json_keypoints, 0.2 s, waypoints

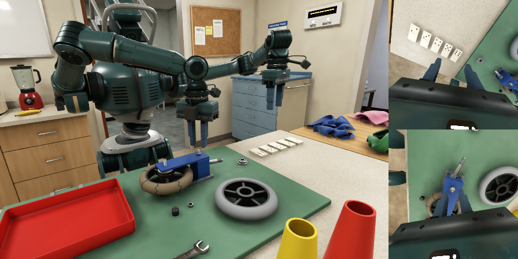R 463 73 128, 0 0 -100, 86 51 0, 26. L 462 385 195, 0 0 -100, 27 -96 0, 56. Base. Camera 970 -215 360, -83 46 -31, 49 87 -5
{"right": {"points": [463.4, 73.6, 248.2, 443.5, 61.5, 128.3, 482.8, 84.9, 128.1]}, "left": {"points": [462.2, 385.5, 314.5, 472.9, 348.7, 194.6, 452.0, 422.1, 194.5]}, "base": [0.0, 0.0, 0.000]}

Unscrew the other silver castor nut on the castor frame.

{"right": {"points": [462.6, 73.4, 248.2, 442.6, 61.2, 128.3, 481.9, 84.7, 128.1]}, "left": {"points": [462.3, 385.4, 314.7, 473.0, 348.6, 194.8, 452.1, 422.0, 194.7]}, "base": [0.0, -0.1, 0.000]}
